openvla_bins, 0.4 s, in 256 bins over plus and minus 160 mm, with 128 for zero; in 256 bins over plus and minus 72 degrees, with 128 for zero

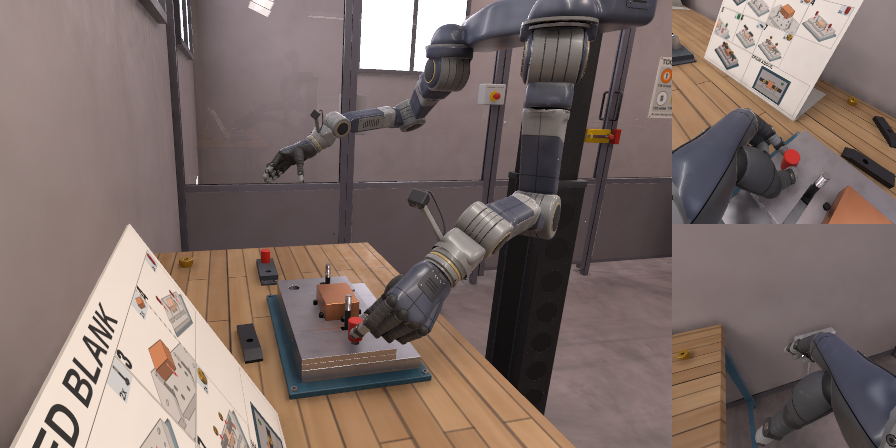R -156 -137 1312, -24 91 -35, -93 -12 34, 96, tips 15 -12 123, 21 106 124, 4 106 125, -13 107 122, -28 104 102. L 35 150 645, -71 60 37, 27 -25 93, 7, tips 15 -31 124, 15 -61 125, 6 -45 63, -10 -42 56, -22 -41 51. Base. Camera 1212, 3 -96 -27

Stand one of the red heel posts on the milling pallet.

128 128 128 128 128 128 255 128 128 128 128 128 128 128 128 128 128 128 128 128 128 128 128 131 129 128 128 128 0 128 128 128 128 128 128 128 128 128 128 128 128 128 128 128 128 128 128
